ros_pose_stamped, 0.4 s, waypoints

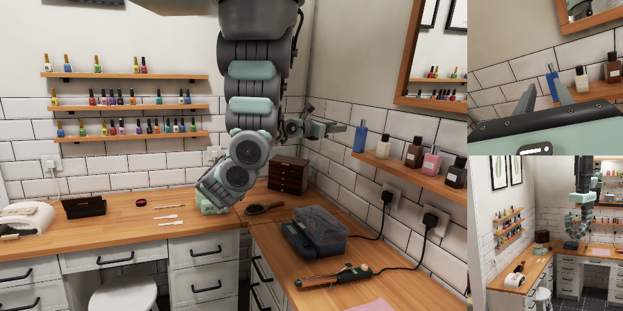R 386 480 458, 82 57 -4, 57 -82 -5, 40. Base. Camera 174 -563 647, -18 94 -30, 98 19 2
pose: {position: {x: 0.3859, y: 0.4802, z: 0.4579}, orientation: {x: -0.693, y: -0.198, z: -0.655, w: 0.227}}
gripper: {position: 0.0403}
base: {forward: 0.0000, left: 0.0000, turn_left: 0.000}

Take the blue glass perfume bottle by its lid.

pose: {position: {x: 0.4116, y: 0.4734, z: 0.4711}, orientation: {x: -0.675, y: -0.206, z: -0.677, w: 0.208}}
base: {forward: 0.0004, left: 0.0000, turn_left: 0.000}
